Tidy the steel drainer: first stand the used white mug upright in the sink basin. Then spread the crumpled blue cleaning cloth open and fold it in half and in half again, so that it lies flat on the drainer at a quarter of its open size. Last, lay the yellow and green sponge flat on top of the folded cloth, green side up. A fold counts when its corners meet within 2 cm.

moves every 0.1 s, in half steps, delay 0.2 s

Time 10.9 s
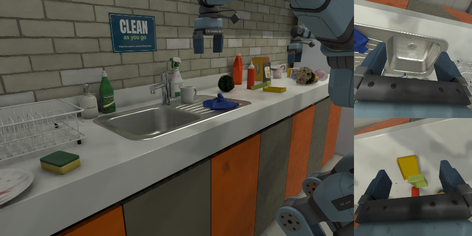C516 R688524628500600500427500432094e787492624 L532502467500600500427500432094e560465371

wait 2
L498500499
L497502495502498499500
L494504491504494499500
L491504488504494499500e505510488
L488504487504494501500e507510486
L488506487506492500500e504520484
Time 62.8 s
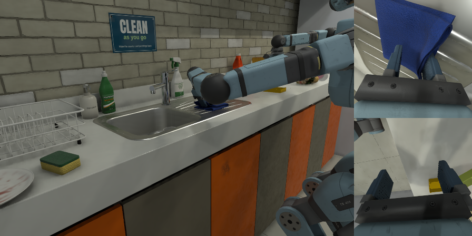C516 R650538601501600500432501574089e744486634 L540568553536587534437550441040e534530438

L504456482
L518450475e493474475
L534474472
L543508476
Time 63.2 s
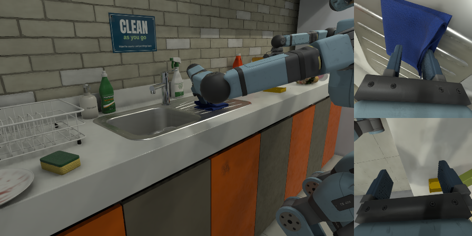C516 R650538601501600500432501574089e744486634 L540562551536586535437550441040e533528436

L531538486
L511548495
L500544500
L499530502
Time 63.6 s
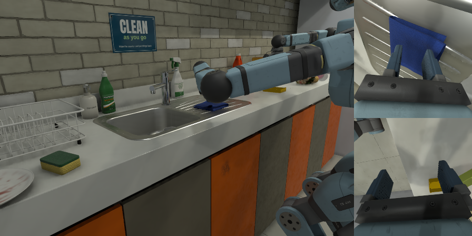C516 R650538601501600500432501574089e744486634 L547562546536587535437550441040e533528430

L500500500
L499468496
L492438492
L485424483500498500503e492464486
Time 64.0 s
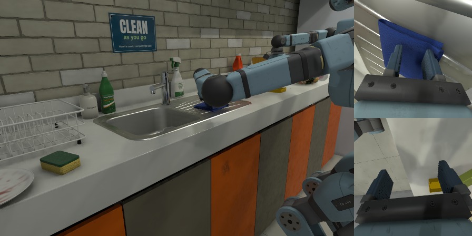C516 R650538601501600500432501574089e744486634 L547569546537586534437550441040e534530430

L472438466499496504500e493462467
L460464450498496509506
L448486435497494511500
L439496423495492514503
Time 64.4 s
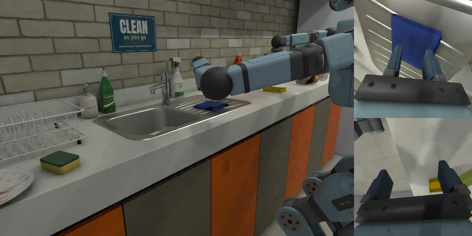C516 R650538601501600500432501574089e744486634 L544554542535587535437549440043e532523426

L435498418495492514500
L435498418497492513504
L435500416497492513500
L435502416495492514503e517474431
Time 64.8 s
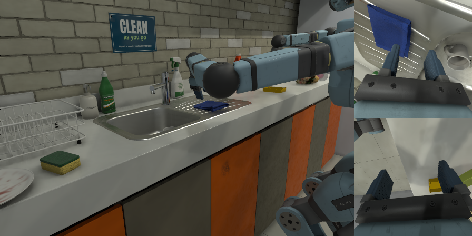C516 R650538601501600500432501574089e744486634 L531552526524591534436541435049e534519412

L433500418496492516500
L433498418496494516503
L435498416495494514500
L435500416495492514504
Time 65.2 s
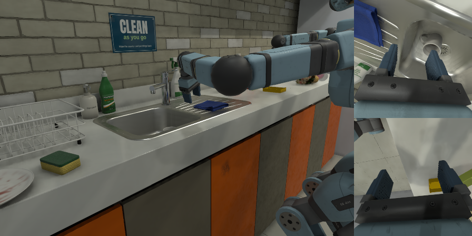C516 R650538601501600500432501574089e744486634 L517552507512594533436533431056e538515396

L433500416497490513500
L433498416498492515503
L435498416496492516500
L435498418495492514503
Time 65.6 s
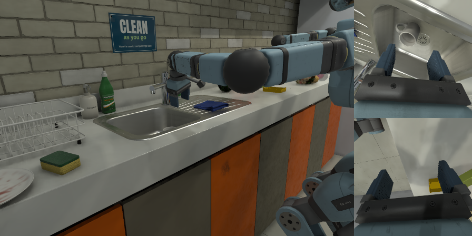C516 R650538601501600500432501574089e744486634 L502552489501595531437524426063e543511384

L433498416495492514500
L435498416496492516504
L435498418498492515500
L435498416498492515503
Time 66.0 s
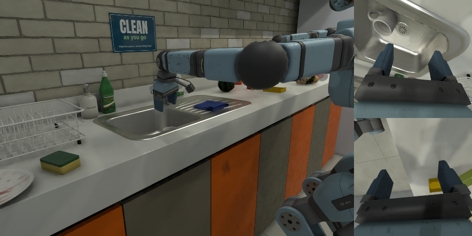C516 R650538601501600500432501574089e744486634 L487551470489595528439515422069e548508374

L435498416495492514500
L435498416495492514503
L435498416498492515500
L435498416498492515504
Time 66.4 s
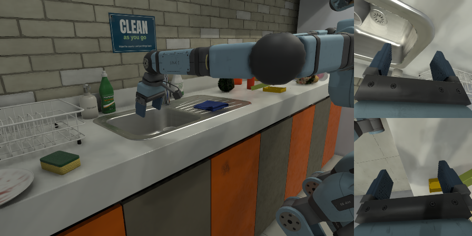C516 R650538601501600500432501574089e744486634 L473551452477594524443507418076e553505368

L435496416496492516500
L433496418496492516503
L433498416495490514500
L435498416495490514503
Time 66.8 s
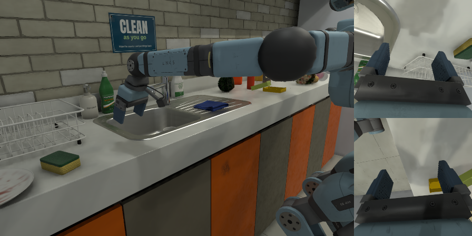C516 R650538601501600500432501574089e744486634 L458550433465591521447499415083e556503365

L437498417498492515500
L438498419498492515503
L440502429497492513500
L444510444497494511500
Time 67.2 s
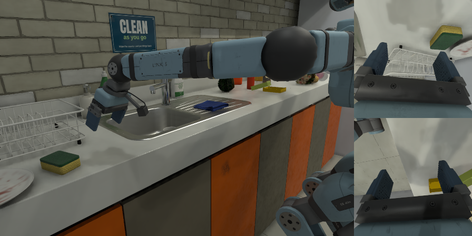C516 R650538601501600500432501574089e744486634 L444549414454588516454492412089e556503365

L444526461
L443540471499498502500e465524546
L454540483e467522546
L469528494e476516535
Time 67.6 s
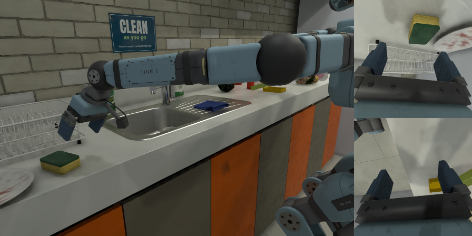C516 R650538601501600500432501574089e744486634 L431552401447584512458487410092e552506370

L485514500e487510520
Le497498505
hold
hold
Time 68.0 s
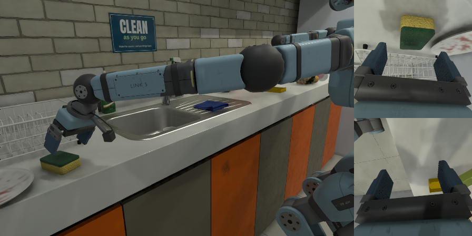C516 R650538601501600500432501574089e744486634 L424558398447584512459486410092e547510377

hold
L494516500
L485532500
L478544502
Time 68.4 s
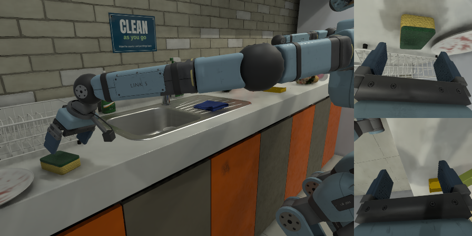C516 R650538601501600500432501574089e744486634 L424558399447584512459486410092e547509377

L476546502
L479540506
L483530505
L488516503
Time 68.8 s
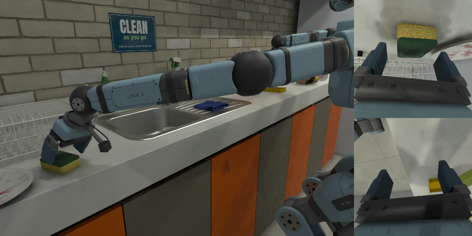C516 R650538601501600500432501574089e744486634 L420567399447584512459486410092e543514384

hold
hold
L501498498498500501462
hold
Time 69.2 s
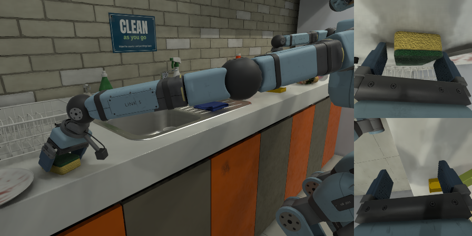C516 R650538601501600500432501574089e744486634 L417571399447584512459486410092e540516390

L500500500
hold
hold
hold
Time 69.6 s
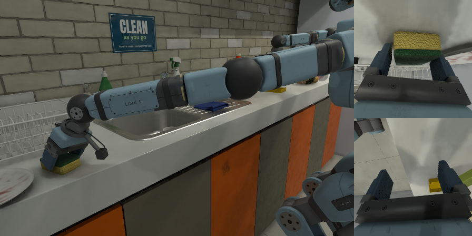C516 R650538601501600500432501574089e744486634 L417571399447584511459486410065e541516390

hold
hold
L502482499
L507460502
L515436511
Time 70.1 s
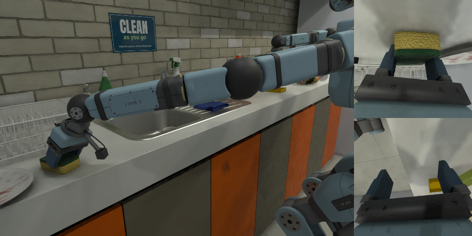C516 R650538601501600500432501574089e744486634 L417570399447584511459486410055e541516390

L527426524502502499500
L546446548502504499500
L560476571500506500500
L565492582500508500500
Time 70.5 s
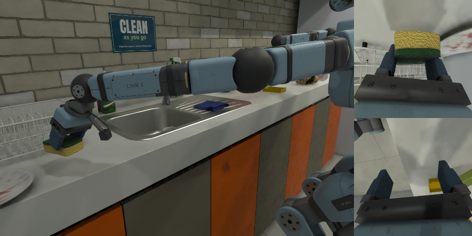C516 R650538601501600500432501574089e744486634 L422557403447584512458486410055e544511382

L568498586500508500500
L568498588500506500500
L568498588502506499500
L568498586501508498500
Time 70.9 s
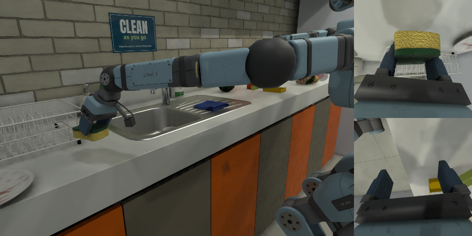C516 R650538601501600500432501574089e744486634 L436555421447584514454485413055e550507372

L568500586499508498500
L566500586500506500500
L566498586500506500500
L565496584500506500500
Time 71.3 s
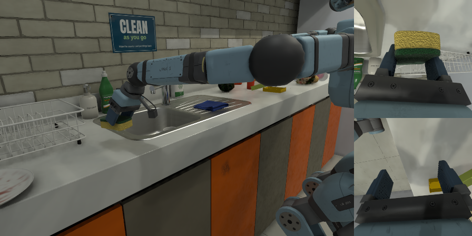C516 R650538601501600500432501574089e744486634 L451554440448584517449485415055e552506369

L567496584502506499500
L568498586501508498500
L568498586499508498500e481506523
L565498584500506500500e482504525
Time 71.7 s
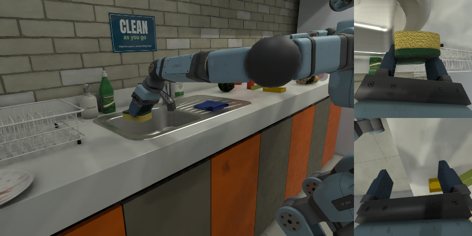C516 R650538601501600500432501574089e744486634 L466553458449584519446486417055e551506370

L565496584500506500500
L568498586500506500500
L568496586500506500500
L565496584500508500500
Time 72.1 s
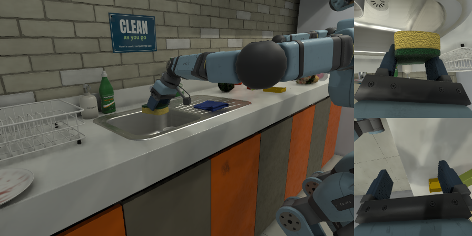C516 R650538601501600500432501574089e744486634 L481552477450584521442486420055e547508376

L565496584
L567498584502506499500e473514557
L568496586501508498500e474512558
L567496584499508498500e474514567
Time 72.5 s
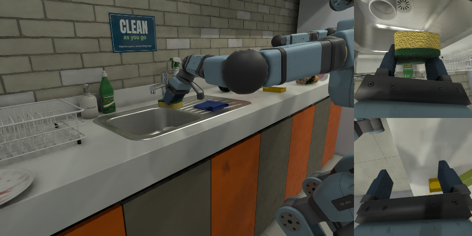C516 R650538601501600500432501574089e744486634 L496551496451584524438486423055e542512386

L565496584500506500500
L567496584500506500500
L567496584500506500500
L565498584500506500500
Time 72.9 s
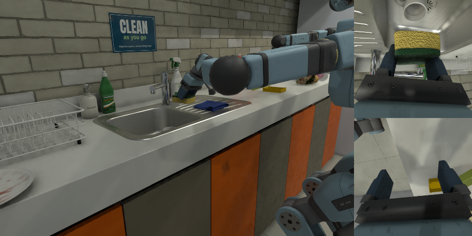C516 R650538601501600500432501574089e744486634 L510550515452584527434486426055e536515400

L568498586500506500500e485512586
L568496586500506500500e489506592
L568496586500508500500e493508593
L565502584500508500500e500514593
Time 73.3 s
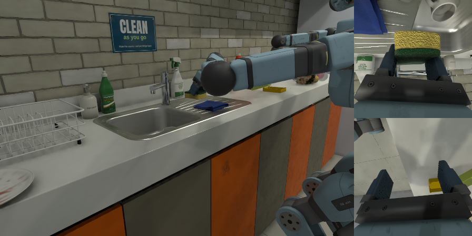C516 R650538601501600500432501574089e744486634 L525550533454584528431486429055e532519419

L562512581500506500500e505518590
L550536564e508522570
L534560545e510530547
L519560526e508530525
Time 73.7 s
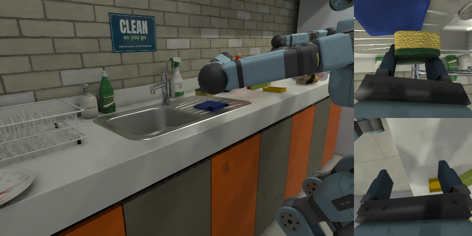C516 R650538601501600500432501574089e744486634 L539552551455584530428486432055e532522440

L509548512e505520511
L503536503
L500528500
L500516500
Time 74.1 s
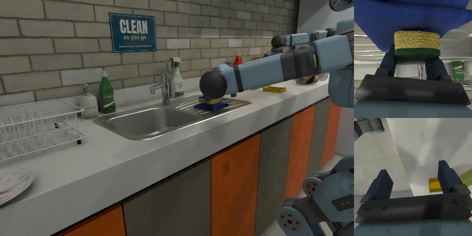C516 R650538601501600500432501574089e744486634 L543563556455584530428486432055e534527447

hold
L500500500
hold
L498500501500500500523
L496502501
L496504501
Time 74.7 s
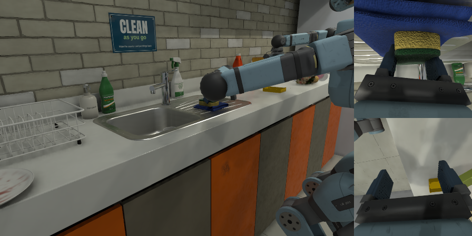C516 R650538601501600500432501574089e744486634 L543566557455584530428486432055e534529447

L498504501
L500500500
L509484494
L517468487
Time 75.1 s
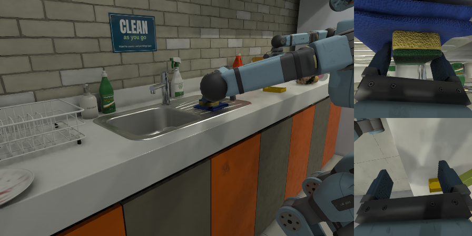C516 R650538601501600500432501574089e744486634 L542567557455584530428486432078e534529447

L525452479
L529440470500500500503
L526438448
L521444428500500500505e490468445
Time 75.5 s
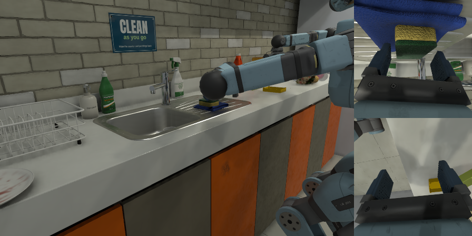C516 R650538601501600500432501574089e744486634 L546561554455584531428486432078e534527446

L515448415
L511450408500500500504
L511450406
L511452406498500501503
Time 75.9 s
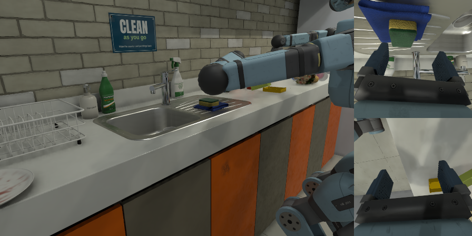C516 R650538601501600500432501574089e744486634 L551548540455584531428486432086e532521434

L512454410
L509458417e510468419
L506468436
L504480460
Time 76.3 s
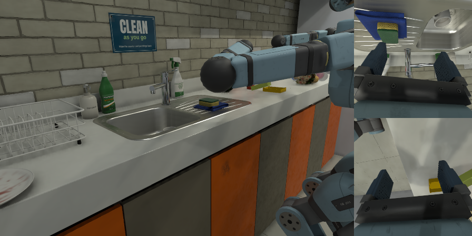C516 R650538601501600500432501574089e744486634 L553537519454584531427485433093e532516416

L501492481
hold
hold
hold
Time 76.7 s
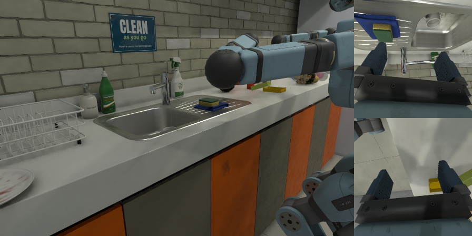C516 R650538601501600500432501574089e744486634 L555532510455584531428485433093e534512406

R484502494500492500500
R465504486502482501500e461494500
R445506479504474501500e437492498
R433506474505468503500e429494496
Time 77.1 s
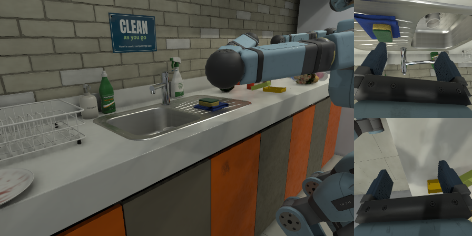C516 R647539600500600500429500571089e742486634 L555532509455584530428485433093e534512406

R430508471505466503500e424498493
R430508471505466503500e425498491
R428508471505466503500
R428506471505466503500
